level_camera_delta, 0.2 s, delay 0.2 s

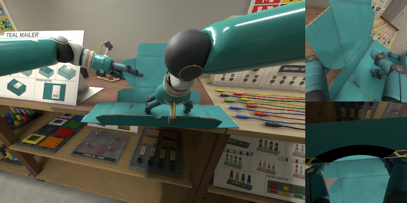R 51 209 327, -1 80 60, -100 -5 4, 112, tips 0 -65 146, 12 64 146, -12 64 147. L -69 122 434, 87 41 29, 44 -36 -82, 67, tips 0 42 146, 12 -43 146, -12 -41 147. Base. Head 3 29. Camera 1070, 0 48 88, 100 0 0

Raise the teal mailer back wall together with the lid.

R500509498499499499485t500504501i500496501m500499500 L498489443533536518497t500500500i500504500m500500500 B500500500
